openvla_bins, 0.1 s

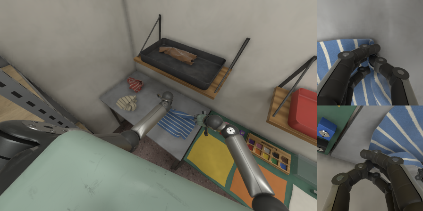R 284 94 819, -1 4 100, -99 13 -1, 0, tips 0 -3 143, 23 -7 142, 0 9 149, -23 -9 142. L 59 13 948, 1 28 96, 75 -63 17, 0, tips 0 6 145, 23 8 142, 0 -11 149, -23 4 144. Base. Head 23 54. Camera 814, 0 -58 -81

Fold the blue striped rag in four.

128 128 128 128 128 128 0 128 128 128 128 128 128 128 128 128 128 128 128 129 127 127 128 128 128 0 128 129 129 128 127 128 128 127 129 128 126 129 128 128 128 128 128
